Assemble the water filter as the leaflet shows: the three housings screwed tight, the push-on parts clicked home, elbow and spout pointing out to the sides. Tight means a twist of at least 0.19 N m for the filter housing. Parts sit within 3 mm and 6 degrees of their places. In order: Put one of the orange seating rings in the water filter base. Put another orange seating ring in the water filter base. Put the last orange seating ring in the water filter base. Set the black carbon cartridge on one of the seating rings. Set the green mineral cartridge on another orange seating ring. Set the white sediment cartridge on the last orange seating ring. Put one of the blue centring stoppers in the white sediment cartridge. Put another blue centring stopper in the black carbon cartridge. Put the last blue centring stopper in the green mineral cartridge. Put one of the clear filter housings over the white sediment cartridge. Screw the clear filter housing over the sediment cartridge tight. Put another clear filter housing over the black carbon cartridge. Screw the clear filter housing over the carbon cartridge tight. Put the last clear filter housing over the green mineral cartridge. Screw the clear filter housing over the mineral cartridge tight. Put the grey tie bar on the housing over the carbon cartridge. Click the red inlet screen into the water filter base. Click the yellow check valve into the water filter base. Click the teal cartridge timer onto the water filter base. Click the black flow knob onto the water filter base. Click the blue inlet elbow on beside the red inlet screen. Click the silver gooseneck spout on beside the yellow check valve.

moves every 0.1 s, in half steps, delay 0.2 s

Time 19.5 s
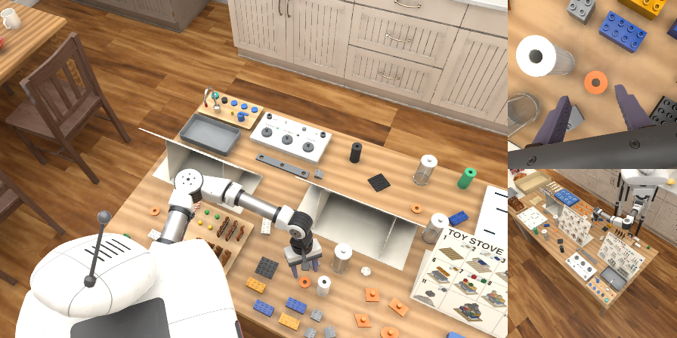C556 R518844372508596472404500471058e430778422

R500512487
R499528477
R499542477
R498548485
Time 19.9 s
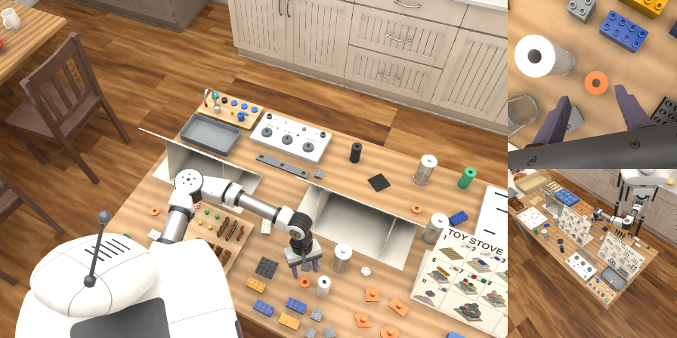C556 R518845372509596472404500471058e430779422

R498542493
R499530498
R500516500
hold
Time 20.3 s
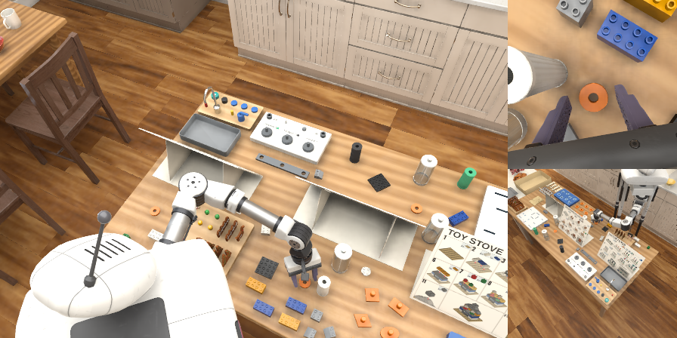C556 R518854368509596472404500471058e431783421

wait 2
R500500500500500500460
R500500500500500500460
R500500500500500500460
hold
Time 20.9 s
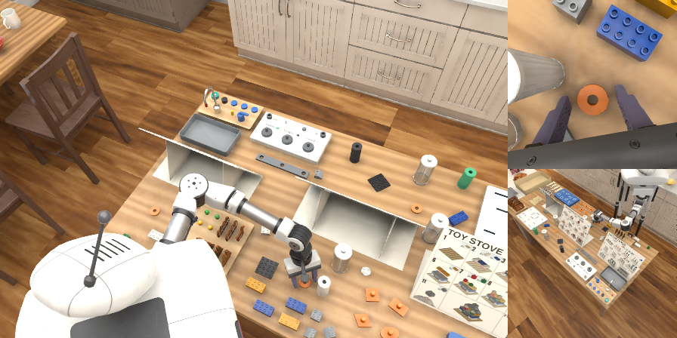C556 R518856368509596472404500471058e432784421

R500500500500500500460
R500500500500500500490
R500500500500500500490
R500500500500500500490
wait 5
R499478502500496500500
R499452504500492500500
